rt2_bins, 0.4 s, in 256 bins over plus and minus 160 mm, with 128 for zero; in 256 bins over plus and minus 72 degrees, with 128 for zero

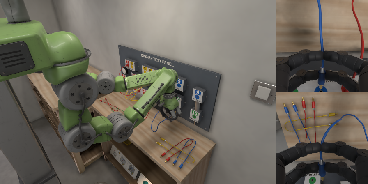R 513 -227 217, 12 0 -99, 4 100 0, 0, tips 19 -7 130, 18 6 130, -18 10 129, -18 -12 130. L 626 -87 167, 22 13 -97, -5 99 12, 0, tips 19 7 129, 18 -4 130, -18 -11 129, -18 12 129. Base. Camera -50 -666 805, 54 67 -51, 76 -65 -6

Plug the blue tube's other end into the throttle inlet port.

0 128 128 128 128 128 128 255 128 128 128 128 128 128 128 128 128 128 128 128 139 128 129 128 128 128 255 128 128 128 128 128 128 128 128 128 128 128 128 128 128 128
